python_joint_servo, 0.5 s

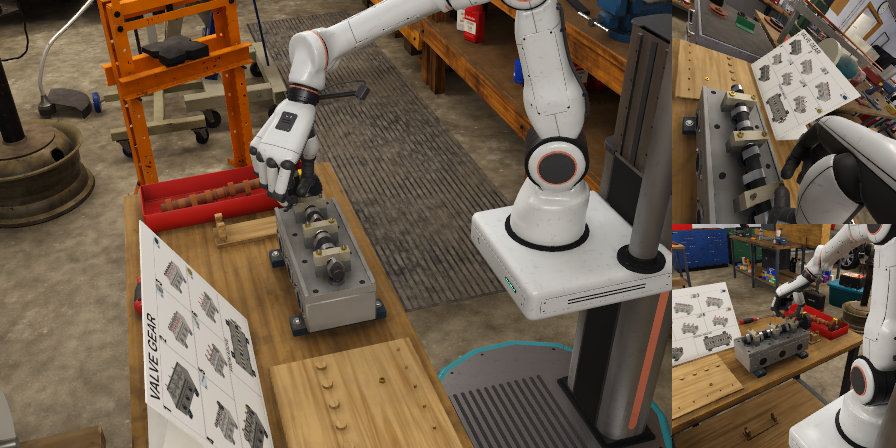R joints 26 8 109 24 67 -112, 565 -96 153, 1 -2 -100, 69 72 -1, 2, tips 25 49 155, 26 84 157, 9 62 105, -14 57 94, -30 55 84. Torso joints 472. Base. Camera 758 1172 958, -17 -81 -56, -97 24 -5
arm.servo_j([0.446, 0.138, 1.905, 0.416, 1.168, -1.956])
arm.gripper.move(0.002)
arm.move_thumb(0.025, 0.049, 0.155)
arm.move_index(0.026, 0.084, 0.157)
arm.move_middle(0.009, 0.062, 0.105)
arm.move_ring(-0.014, 0.057, 0.094)
arm.move_little(-0.030, 0.055, 0.084)
torso.move(0.472)
base.move(0.000, 0.000, 0.000)

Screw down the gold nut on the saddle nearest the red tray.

arm.servo_j([0.413, 0.397, 1.567, 0.053, 1.762, -2.636])
arm.gripper.move(0.003)
arm.move_index(0.026, 0.084, 0.156)
arm.move_little(-0.030, 0.056, 0.084)
